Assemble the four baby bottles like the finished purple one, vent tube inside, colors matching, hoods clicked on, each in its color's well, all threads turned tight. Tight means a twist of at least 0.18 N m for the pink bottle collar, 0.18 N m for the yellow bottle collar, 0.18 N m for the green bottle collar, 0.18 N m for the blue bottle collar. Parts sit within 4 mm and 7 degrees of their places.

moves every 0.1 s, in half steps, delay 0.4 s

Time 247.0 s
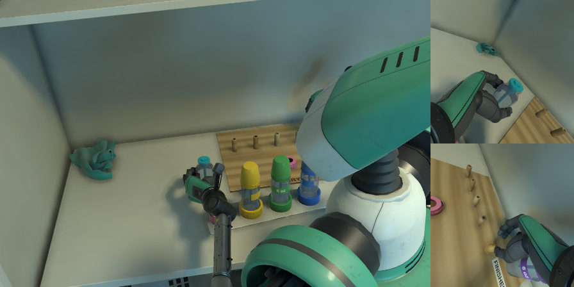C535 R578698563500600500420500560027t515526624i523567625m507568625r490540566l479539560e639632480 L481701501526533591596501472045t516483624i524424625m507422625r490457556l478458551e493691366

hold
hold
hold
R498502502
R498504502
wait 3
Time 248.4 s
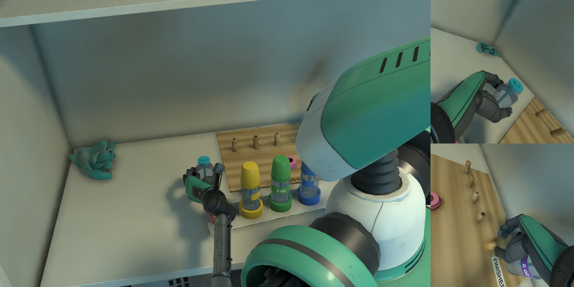C535 R579700564500600500420500560027t515526624i523567625m507568625r490540566l479539560e639632480 L481701501526533591596501472045t516483624i524424625m507422625r490457556l478458551e493691366

R498512502t500503500i500496500m500496500
Rt500503500i500496500m500496500
Rt500503500i500496500m500496500
Rt500503500i500496500m500496500 Lt500457484m499523492
Rt500503500i500496500m500496500
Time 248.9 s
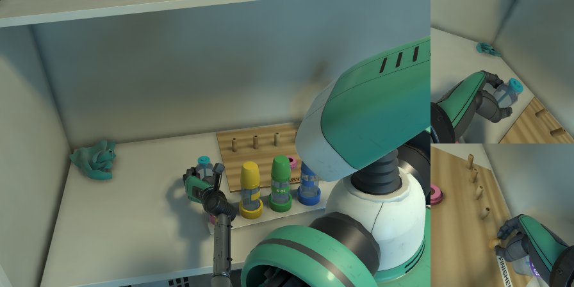C535 R579706563500600500420500560019t515529624i523564625m506564625r490540566l479539560e638632481 L481701501526533591596501472045t516483624i524424625m507422625r490457556l478458551e493691366

Rt500503500i500495500m500496500
Rt500503500i500495500m500495500
Rt500503500i500495500m500495500
R500498502t500499500i500496500m500499500
R498480500t500504499i500499499m500499499r500500499l500500499
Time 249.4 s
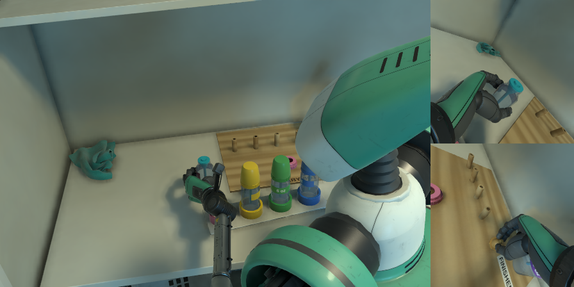C535 R579706563500600500420500560009t515534624i523558625m506558625r490540566l479539560e638632481 L481701501526533591596500472045t516483624i524424625m507422625r490457556l478458551e493691366

R494456497t500509497i499498498m499497497r500500497l500500497
R478436487500498502500t500508498i499500499m499498499l501500497
R459426477t500505499i500498500m500497499r500500497
R441428465502500500500m500496499r500500497l501500498
R428438457502500500500i499497499r500500497l500500498
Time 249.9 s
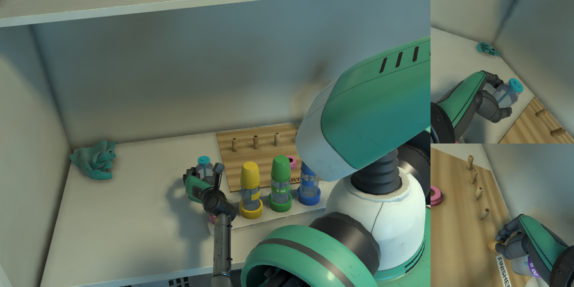C535 R579703563500600500420500560004t516535624i524552625m507556625r490540566l479539560e638632480 L481701501526533591596500472045t516483624i524424625m507422625r490457556l478458551e493691366

R421450452t500505499r500500497l500500498
R419458450500498502500t500506498i499498499m500495498r500500497l500500498
R417464449502498502500t500507498l500501498
R414470447502500502500t500508498i500497499r500501498l500501498
R410474445502500502500t499506498l500501498
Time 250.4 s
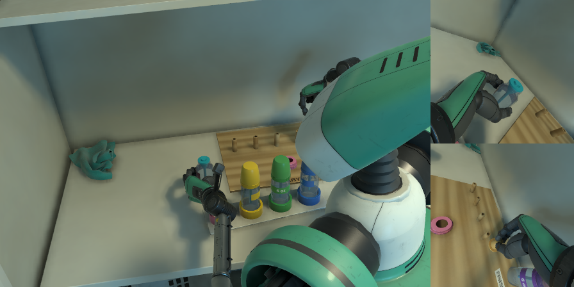C535 R566686554499600502419499559002t516536624i523552625m506555625r490540561l479539555e642631478 L481701501526533591596500472045t516483624i524424625m507422625r490457556l478458551e493691366

R412476445t499507498m499494497r499501498
R412478445500498502500t499506498r499501499l500501499
R412482447502498502500t499505499i499498500m500495498e460484530
R410484445i500499500r500501500e451478529
R410484445502500502500l500500501e445474527 Le498500500
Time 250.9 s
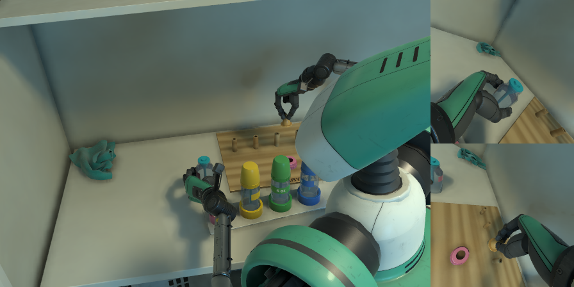C535 R543677540498600504419496558002t516537624i524552625m507555626r491541558l479541552e638630481 L481701501526533591596500472045t516483624i524424625m507422625r490457556l478458551e493691366

R410490445502498502500r500501501
R410490445502498502500
R410490445502500502500
R412492445502500502500
R410494445503498504500e420474517
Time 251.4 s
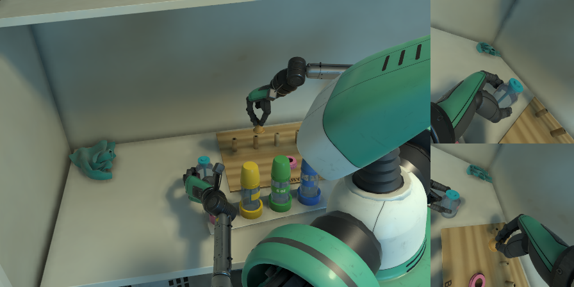C535 R520672525497600506419494558002t516536625i524551625m507555626r490542557l478541552e626625488 L481701501526533591596500472045t516483624i524424625m507422625r490457556l478458551e493690366

R410498445
R414500447502500502500
R423504452502500502500
R441508463
R461510477
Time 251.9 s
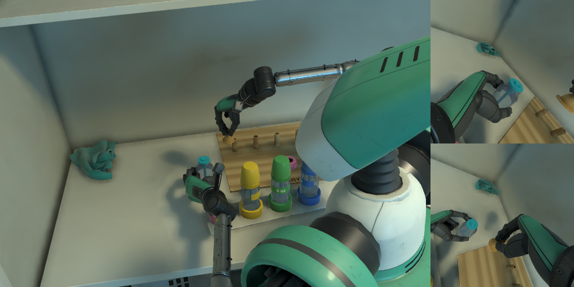C535 R496670509496600508418492556002t516536625i524551625m507555626r490542558l478541553e606619494 L481701501526533591596500472045t515483624i524424625m507422625r490457556l478458551e492690366

R480506488
hold
hold
hold
R498502502
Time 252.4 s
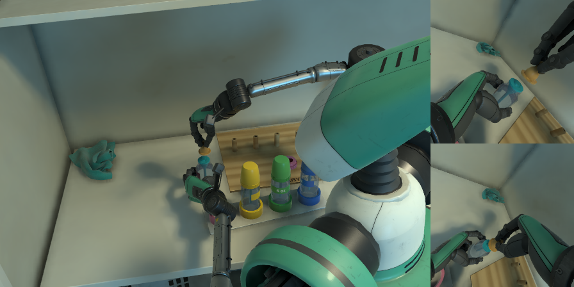C535 R480671499495599509418491556002t516536625i524551625m507555626r490542558l478541553e588617495 L481701501527533591596500472045t515483624i524424625m507422625r490457556l478458551e492690366

Re498490498
hold
hold
R499508504500500502500
R497514506
